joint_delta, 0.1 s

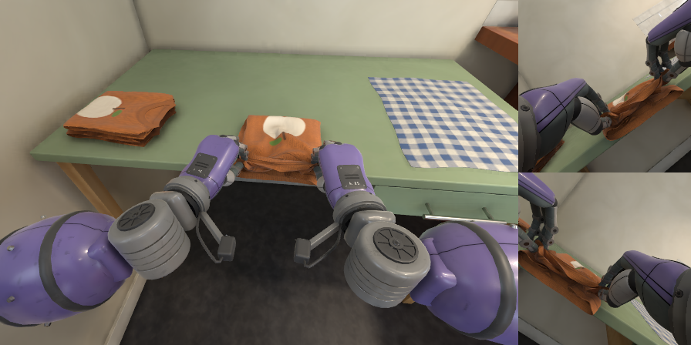R joints 93 47 -87 136 -23 -81 87, 535 -74 832, 71 9 -70, 70 9 71, 1, tips 16 44 122, 22 59 126, 4 60 125, -12 53 122. L joints 68 49 -58 137 -20 -63 70, 531 80 833, 69 -17 -71, -69 17 -71, 0, tips 17 -43 122, 21 -59 126, 4 -58 125, -13 -53 122. Torso joints 263. Base. Head 6 46. Camera 208 8 1146, 69 7 -72, 10 -100 0

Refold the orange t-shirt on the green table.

R501502502504511499497499t500506498i499492496m500495498r500501500 L499500500502505497499499t499505501i500502498m500499500r500494500 E499500
